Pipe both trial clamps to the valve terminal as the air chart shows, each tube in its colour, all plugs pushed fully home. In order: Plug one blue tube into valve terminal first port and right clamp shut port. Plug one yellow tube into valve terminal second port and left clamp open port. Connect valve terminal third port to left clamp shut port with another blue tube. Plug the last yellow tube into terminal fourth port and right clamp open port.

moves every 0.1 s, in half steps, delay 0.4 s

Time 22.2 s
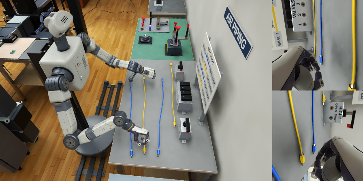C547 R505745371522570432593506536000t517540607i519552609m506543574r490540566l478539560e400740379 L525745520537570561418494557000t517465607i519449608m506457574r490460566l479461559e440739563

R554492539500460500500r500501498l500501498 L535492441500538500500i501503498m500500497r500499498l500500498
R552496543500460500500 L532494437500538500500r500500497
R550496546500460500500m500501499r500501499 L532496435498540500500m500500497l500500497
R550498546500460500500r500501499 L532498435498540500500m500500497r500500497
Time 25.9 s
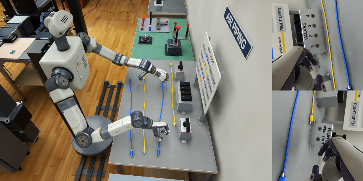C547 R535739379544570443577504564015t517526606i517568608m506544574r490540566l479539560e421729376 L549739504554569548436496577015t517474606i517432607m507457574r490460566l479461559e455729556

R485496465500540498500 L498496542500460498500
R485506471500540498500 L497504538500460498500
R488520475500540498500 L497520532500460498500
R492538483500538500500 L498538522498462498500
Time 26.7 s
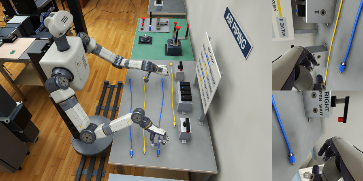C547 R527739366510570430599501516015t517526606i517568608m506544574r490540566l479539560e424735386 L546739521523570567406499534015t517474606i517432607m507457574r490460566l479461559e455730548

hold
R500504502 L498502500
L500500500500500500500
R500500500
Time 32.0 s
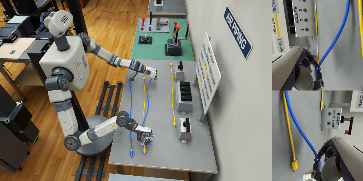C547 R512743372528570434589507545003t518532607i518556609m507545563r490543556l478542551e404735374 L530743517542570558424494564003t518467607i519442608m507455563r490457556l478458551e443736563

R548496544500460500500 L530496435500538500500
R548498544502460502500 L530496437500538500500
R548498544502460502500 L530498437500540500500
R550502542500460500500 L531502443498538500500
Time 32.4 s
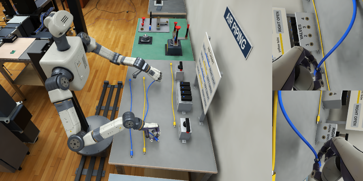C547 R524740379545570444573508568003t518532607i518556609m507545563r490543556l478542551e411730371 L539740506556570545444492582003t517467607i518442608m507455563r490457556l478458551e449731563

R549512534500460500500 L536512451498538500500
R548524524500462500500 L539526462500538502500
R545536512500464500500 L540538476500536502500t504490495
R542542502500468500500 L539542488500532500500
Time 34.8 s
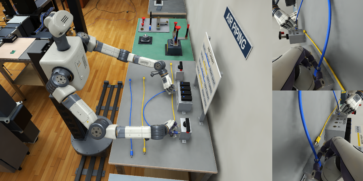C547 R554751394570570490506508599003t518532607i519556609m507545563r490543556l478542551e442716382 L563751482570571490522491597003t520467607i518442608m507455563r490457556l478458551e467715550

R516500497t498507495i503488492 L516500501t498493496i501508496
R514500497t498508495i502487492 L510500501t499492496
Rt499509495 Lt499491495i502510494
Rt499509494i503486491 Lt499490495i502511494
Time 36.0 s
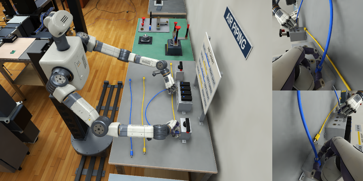C547 R557750393570571490506508599003t519533607i518557608m507545563r490543556l478542551e445713384 L567750483570570490522492597002t519467606i527444607m507455563r490457556l478458551e469712547

R498500500t500498500i500502500 L494504497500500500500t500503501i501499500
R494502501t500496500i499504500 L492504499500496500500t500505501i504498499
R488504501500502500500t499494501i499504499 L486504499502492500500t500505499i503497499
R482504502500504500500t500496500 L480504502502486500500t500503499
R480502500t499501499i499504500m500499505r500498504l500499504 L478504500500484500500t499500499i497495500m500501505r500502503l501502503
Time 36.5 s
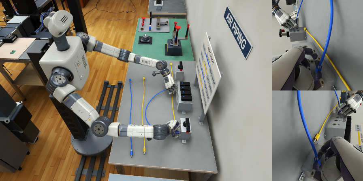C547 R557750393570570490506508599003t519533607i519557608m507545563r490543556l478542551e445714384 L566750483570570491522491597002t519466606i525443608m507455563r490457556l478458551e469713547

R482502500498502500500m500499506r500499503l500499503 L482502498500486500500i493496501m500501506r501504505l501503505
R488502501500502500500i500502500m500500506r500498507l501498505 L488502499500492500500i492497501m500500506r500501505l500501503
Rt499501500m500500506r500500504l500500503 Li494499500m499500506r500500503l501502503
Rm500499505r500500504l500500503 Lr500500502l501501503
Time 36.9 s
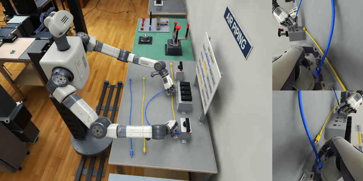C547 R555751394570570489508508599011t519527607i518561608m507545563r490543556l478542551e442716383 L564751482571570495516491598009t519472606i529440607m507455563r490457556l478458551e467715550

Rr500500502l500500503 Li498500500m500501504r500500502
Rm500500502r500500502l500500502 Lr500500502
Rt500505500i500495500r500499502l501499502 Lt499496500i499505500r500500504l500500503
Ll500500502
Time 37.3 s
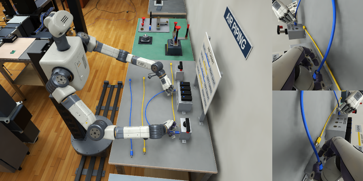C547 R553751394570570488509509599010t518529606i518564608m507544570r490541562l478540556e439718381 L561751482571570500510491599010t518471606i520436608m507456570r490459561l478460555e465717552

Ri501495500 Lt500496501i500505500
Rt500502500i501495500 Lt500497500i500505500
Ri501495500 Lt500502500i500505500
Ri500495500 Li500503500
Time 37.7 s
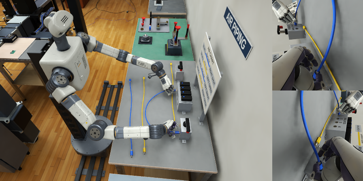C547 R553751394570570488509508599008t518531606i518563608m507544574r490541565l478540559e439718381 L561751482571570499510491599008t518470606i518437608m506457574r490459564l479461558e465717552

Rt500497500i500495500 Lt501498498i501503498r500500499
Ri501495500 Lt501493497i501505496m500500497r500500497l500499498
Rt500502499i500498499 Lt501490496i502508495l501500497
Rt500506498i500497497m500500497r500500497l500500498 Li502509494m500500497r500500497l501499497
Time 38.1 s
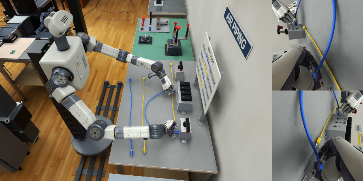C547 R553751394570570488509508599000t518535607i519556608m507544574r490540566l479539559e439718381 L561751482571570499510491599003t517468607i518443609m507457574r490459566l479461559e465717552

Rt500507497i500497497l501500497 Lt501491496i502511494m500500497r500500497l501499497
R504500500m500500497r500500497 L502502498m500500497r500500497
R506500499i501496498m500500497r500500497l501501497 L506502499m500500497r500500497l500500498
R512500499500498500500m500500497r500500497 L512502499500502500500t500491495m500500497r500500497l500500498
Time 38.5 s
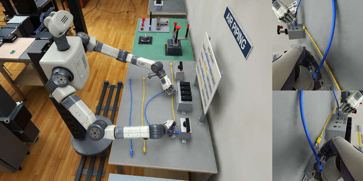C547 R553751394570570488509509599000t518533607i519552608m507544574r490540566l479539559e439718381 L561751482571570499510491599002t518467606i519443608m507457572r490459564l479461558e465717552

R516500497500496500500t500506498i501495498m500500497r500500497l500500498 L518500500
R522500496t500507498i501494497m500500497r500500497l500500498 L524500500500504500500m500500497r500499497l500499498
R524500498500496500500t500507498i501493497m500500497l500500498 L526502500
R528500497t500508497i501493496m500500497r500501498l500501498 L524504500500502500500
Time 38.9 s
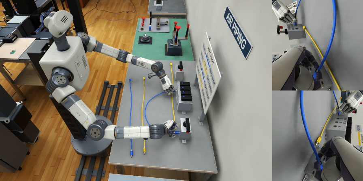C547 R553751394570570488509509599000t518535606i519553607m507544570r490540562l479539556e440718381 L561751482571570499510491599002t518467607i519443609m507457568r490459560l479460555e465717552

R528500497t500509497i501492496m500500497 L524506502500502500500m500499498r499499499l500499499
Rm500501498r499501499l500501499
R522498496m500501498r499501499l500501499
L514504501
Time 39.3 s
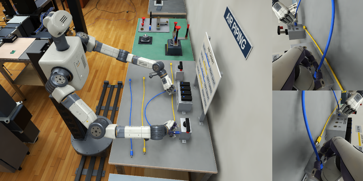C547 R554751393570571489506509599000t518536605i519553607m507544566r491540559l479540553e442716383 L563751482571570498512491599002t520467607i519443608m507457565r490459557l479459552e467716550

hold
Rr500501499
L510504501t499495497i501506497
L504502502t500499500i500501500
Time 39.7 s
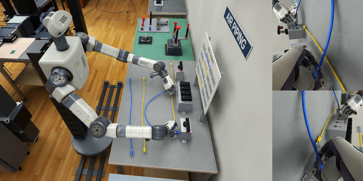C547 R555752393570571490506509599000t519536604i519553606m507545563r490541557l478541552e444715384 L564751482571570497513491599003t520467607i519443608m507456563r490458556l478458551e467715548

L498502500t500502500i500498500
L492504501500496500500t500505500i499496500
L490508501t500506501i499493499m500500502r500501502l500501501
L490510501500496502500t498503500m500501506l501502503
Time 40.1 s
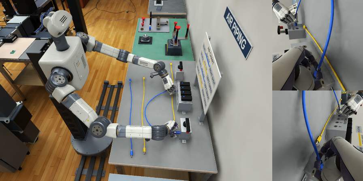C547 R555752393570571490506509599000t519537604i519553606m507545562r490542556l478541551e444715384 L564751482571570497513491599003t520467607i519443608m507456563r490458556l478458551e467715548

L494510501500496502500t498499500r500501506l501503504e495504514
Li500499500m500500506r500501504l501501505
L504504500t499498499i500501500m500500506
Li500501500r500500502l500500503
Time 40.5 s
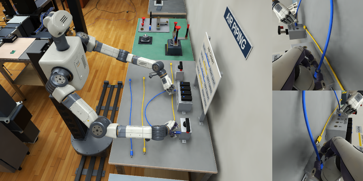C547 R555752393570571490506509599000t519537604i519553606m507545562r490542556l478541551e444715383 L563750482572570498512491599008t520471607i518440608m507456563r490458556l478458551e466716551

Lr500500502
Lr500500502l500500502
Lr500500502
L506506499r500500502
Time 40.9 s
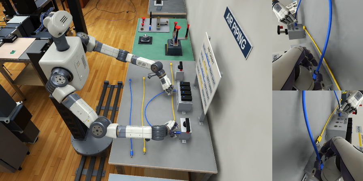C547 R555752393570571490506509599000t519537604i519553606m507545562r490542556l478541551e444715383 L561751482571570500510491599010t518471607i518435608m507457571r490460562l479461557e465717552

L510510499
Lm500500501
L508508499
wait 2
Lt500495500i500505500
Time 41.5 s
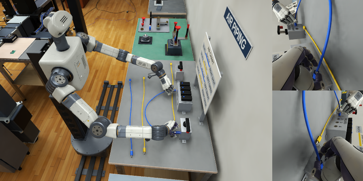C547 R555752393570571490506509599000t519537604i519553606m507545562r490542556l478541551e444715383 L561751482571570500510491599009t517470606i518436608m507457574r490460566l478461559e466717552

L506506497
Li500505500
Li501505500
Lt500499500i501505500
Lt500498500i501505500
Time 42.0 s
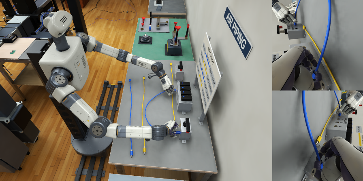C547 R555752393570571490506509599000t519537604i519553606m507545562r490542556l478541551e444715383 L561751482571570499510491599008t517469606i518437608m507457574r490460566l478461559e466717552

Lt500502500i501505499
Li501505499
Lt500499499i500502498
Lt500495498i500503497m500500497r500500498l501500498
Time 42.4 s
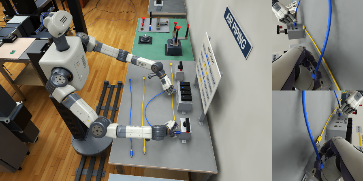C547 R555752393570571490506509599000t519537604i519553606m507545562r490542556l478541551e444715383 L561751482571570499510491599000t518465606i519444608m507457574r490460566l478461559e466717552

Lt500494498i500503498r500500497
Lm500500497l501500497
L508504499m500500497r500500497
L512504499i501504498m500500497r500500497l500500498
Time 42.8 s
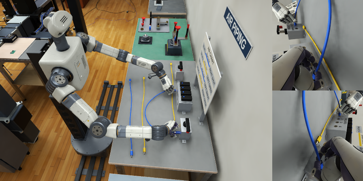C547 R555752393570571490506509599000t519537604i519553606m507545562r490542556l478541551e444715383 L561751482571570499510491599000t518467606i520448608m507457574r490460566l478461559e466717552

L518504500500502500500t500495499m500500497l500500498
L526506500500504500500t500494498i501505497m500500497r500500497l500499498
L530504499500504500500i501506497m500500497l501499498
L532502499500504500500t499493498i501507497m500500497r500499497l500499498
L530502501t499492497i501507497m500500497l500499498
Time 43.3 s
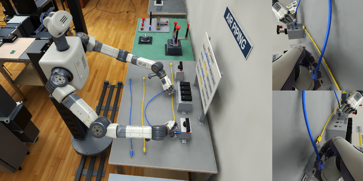C547 R555752393570571490506509599000t519537604i519553606m507545562r490542556l478541551e444715383 L561751482571570499510491599000t518465605i519447607m507457570r490460562l479461556e466716551

Lt499491497i501508497
Lm500499498r500499499l500499498
hold
Lr500499499
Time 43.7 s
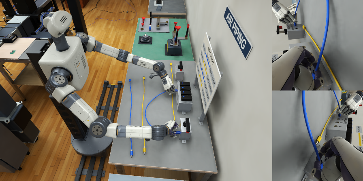C547 R555752393570571490506509599000t519537604i519553606m507545562r490542556l478541551e444715384 L563752482571571497513491599000t520464604i520448606m507456566r490460559l479459553e467715549

hold
R516498499 L520502500
R508498499 L512504501r499499499
R502498500500500500500 L506504501
R496498500 L500504500
Rr500501500 L500504500r500499500
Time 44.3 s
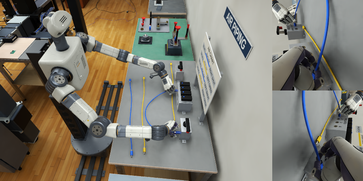C547 R555751393570571490506509599000t519537604i519553606m507545562r490542556l478541551e444715384 L564752482571571497513491599000t520464604i520448606m507455563r490458556l478458551e467715549

R500500500 L500504500
Ri502491495
hold
hold
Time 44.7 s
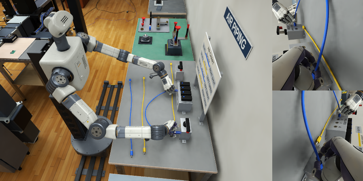C547 R554751393570570489506509599000t518536606i519553608m507545562r490542556l478541551e442716382 L563752482571570497513491599000t519463605i520449607m507455563r490457556l478458551e466716550

R502500500t501508496i502492495m500500501 L504502500t500493497i501506496l500500501
R504500498t500501500i500500498m499499505r500499502l501499503 Lt500500501i500498499m500501504r500502504
R502500498t499494501i499510500m499501507r500498507 Lt499507502i498488501m500502508r500504505l501502504
R500496500500502500500t499490501i498514500m500499509r500498508l500499505 L502496498500498500500t499511502i498484501m499502508r500502508l501502506
R494486501500506500500t499489501i497513500m500499507l500499503 L496486498500494500500m499500506r500501506l500501504
R486474501500510500500t499494500i498506500r500499503 L486472501500490500500t500506500m500499504r500499504l500500502
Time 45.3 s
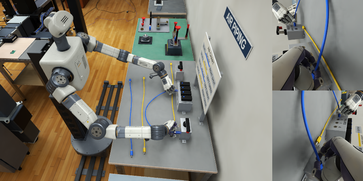C547 R554751393570571490506509599000t518537606i520553608m507545563r490543556l478541551e442716382 L563752482571571497513491599000t518463604i520449607m507455563r490457556l478458551e466716551

R472460501500518500500t500498500r500500502l500500502 L472460505500480498500t500502500m500499503r500500502l500500502
R462452501500526498500l500500502 L462452505498474498500
R454454500502534498500r500500501 L453454510498466498500r500500501
R449462495502538498500l500500501 L448460521498462500500l500500501
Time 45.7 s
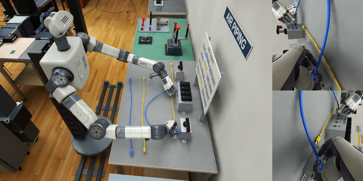C547 R554751393570571489507509599010t517529606i519564607m506544571r490541563l479540556e441717381 L563752482571571498512491599009t517471606i518435608m506458571r490460563l479460556e466716551

R449474487502540498500l500500501 L445474533498460500500
R450486480502540498500 L446484543498458498500
R454494476502540498500 L448494549500458498500l501501501
R453498474502542498500 L446498551500458498500
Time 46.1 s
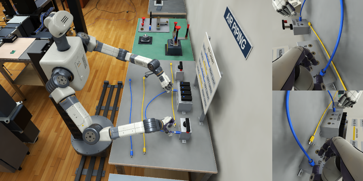C547 R547741393568570477524509597015t517526606i517568607m506543574r490540566l478540558e432720375 L556743484571570510494492600015t517474606i517432608m506457574r490460566l478460558e464718557

R455500472502540498500 L447500553498460498500
R453502472502540500500 L447500553498458500500
R453500470502542500500e469526513 L447500553500458500500
R455500472502542498500 L449500553500458500500
